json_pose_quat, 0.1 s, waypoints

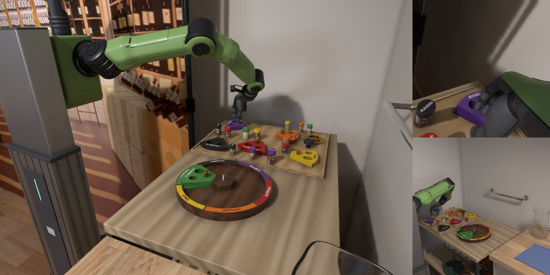R 469 -491 85, 3 15 -99, 81 57 11, 26, tips 15 26 124, 24 67 126, 7 68 125, -10 40 66. Base. Camera -549 -912 444, 80 46 -38, 49 -87 -2
{"arm": {"position": [0.469, -0.491, 0.085], "rotation": [0.022, -0.457, -0.886, -0.071], "gripper": 0.026, "thumb": [0.015, 0.026, 0.124], "index": [0.024, 0.067, 0.126], "middle": [0.007, 0.068, 0.125], "ring": [-0.010, 0.040, 0.066]}, "base": [0.000, 0.000, 0.000]}

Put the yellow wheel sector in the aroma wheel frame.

{"arm": {"position": [0.463, -0.543, 0.088], "rotation": [-0.008, -0.475, -0.878, -0.054], "ring": [-0.010, 0.041, 0.066]}, "base": [0.000, 0.000, 0.001]}
